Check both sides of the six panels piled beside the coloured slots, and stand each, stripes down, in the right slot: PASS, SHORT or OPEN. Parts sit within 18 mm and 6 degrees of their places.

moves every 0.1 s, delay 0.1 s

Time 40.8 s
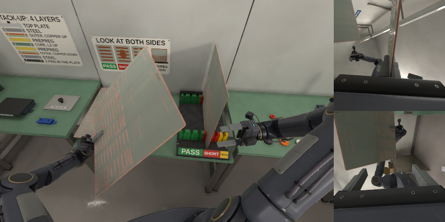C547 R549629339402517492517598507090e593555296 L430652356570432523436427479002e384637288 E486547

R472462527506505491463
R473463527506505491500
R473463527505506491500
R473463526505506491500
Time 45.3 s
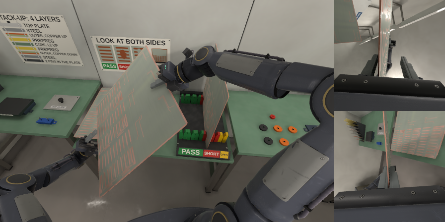C547 R489597371426561526567571521002e572540290 L428654356570434526437425479052e384636287 E486547

R530472507503504497500 L474528494491487507500
R528478506505505492500 L476528494490486508500
R524488506506506488500 L479527495490486509500
R515495504505506487500 L484524496490486509500
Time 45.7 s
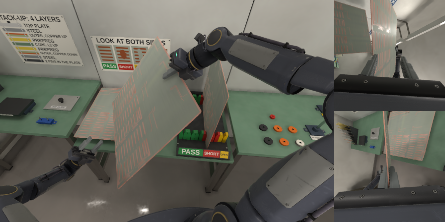C547 R502588374439571535579558519002e572538284 L417667354569448550451415479052e376636276 E486547

R512499504504506488500 L487523496489486508500
R512502505503506488500 L490521497490486508500
R513502508503505487500 L491521497490486508500
R516505512503506487500 L492520497490486508500
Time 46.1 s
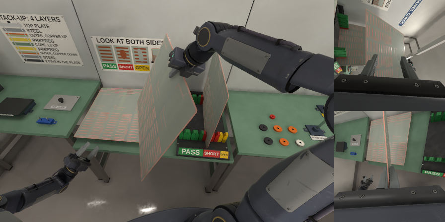C547 R507590378462581544592536513002e570537284 L412676353562464570465408483052e372632269 E486547

R520507517503506487500 L493521497489486508500
R528508525502507488500 L494521499489486509500
R535508530501507488500 L495521502490486508500
R540508535501507490500 L496522506490486508500e497502490
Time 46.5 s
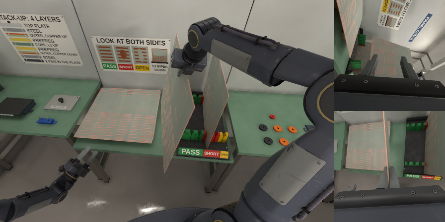C547 R516594386483586548598517505002e567538289 L409684353551481584477403491052e370629264 E486547

R543507537501506492500 L499523510490486508500e498505491
R543505536501505494500 L503524515490486509500
R544504537501505495500 L506525522490486509500
R541503536502504496500e501514527 L511525530490486508500
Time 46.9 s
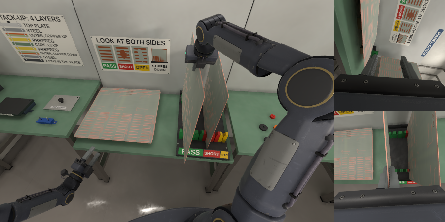C547 R535597404499587549600504496002e563543301 L409696359531501595491400504052e370633261 E486547

R540504537501504496500 L514528537489486508500
R537502537 L515529541490487507500
R532500535502502499500 L512528541491488507500
R526497528 L507523535494491505500
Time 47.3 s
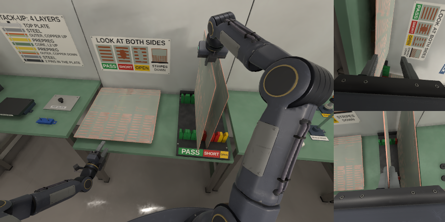C547 R549600418504588548600500492002e563549310 L414707374515515598499401515052e374641268 E486547

R518497520 L503516525496494503500
R508496509 L500507513
L499501504
hold
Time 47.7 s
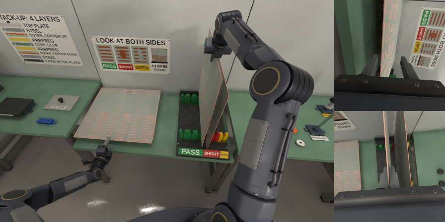C547 R555601425504587549600500491002e563555318 L415713383507521598501402521052e381646277 E486547

hold
L500499499
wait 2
R499496498
hold
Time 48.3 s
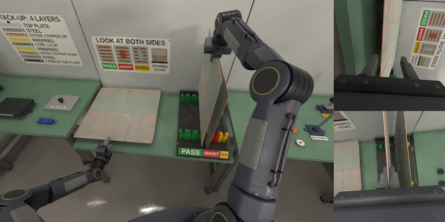C547 R555600425504587549600500491002e563555318 L415713383507521598501402521052e381646277 E486547

hold
R500497499
hold
R500497502 L500500502
R501498509502500500500 L498501507500501501500
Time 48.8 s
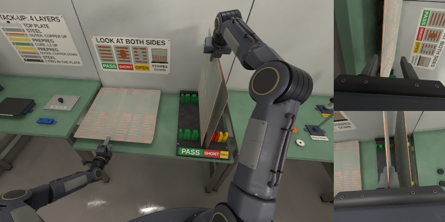C547 R555600425504587549600500491002e563555318 L415713383507521598501402521052e381646277 E486547

R502502517 L498502514
R503507523502500499500 L499503519500501500500
R502512520 L501503519
R501517511 L501502516e511506510
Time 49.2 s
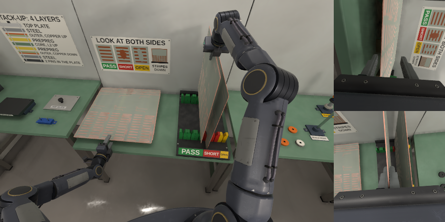C547 R556602432504587550600500491002e561562325 L414714388508521597502402521052e384647281 E486547

R501518503 L501501509500500500460e507505505
R501518498 L500499503500500500460
R500519497 L500499500500500500460
R499520498
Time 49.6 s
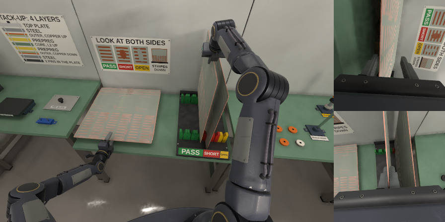C547 R556612436505586550600500491002e561565327 L414715393508521597502402521052e387648284 E486547

R501519498 L500499499500500500460
R500518497 L500498499501500500467
R500518497
R500515498 L500498499500500500500
